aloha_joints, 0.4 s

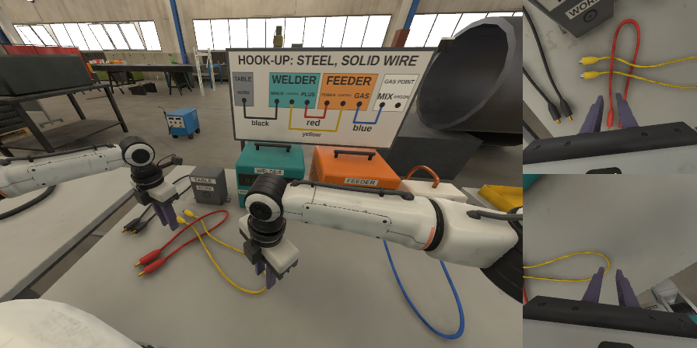R joints 90 -8 -95 88 90 -85 122, 344 120 80, 0 0 -100, -43 -90 0, 29. L joints 81 90 -86 111 88 -85 18, 357 462 80, 0 0 -100, -5 -100 0, 30. Torso joints 360. Base. Head 26 35. Camera 149 38 528, 74 36 -57, 43 -90 0
[1.422, 1.570, -1.508, 1.934, 1.540, -1.487, 0.319, 0.23, 1.573, -0.136, -1.655, 1.539, 1.574, -1.487, 2.122, 0.23, 0.360, 0.000, 0.000, 0.000, 0.446, 0.603]

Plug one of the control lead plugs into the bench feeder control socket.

[1.318, 1.542, -1.573, 1.910, 1.477, -1.331, 0.332, 0.23, 1.477, -0.150, -1.736, 1.500, 1.487, -1.414, 2.111, 0.23, 0.360, 0.000, 0.000, 0.000, 0.446, 0.603]
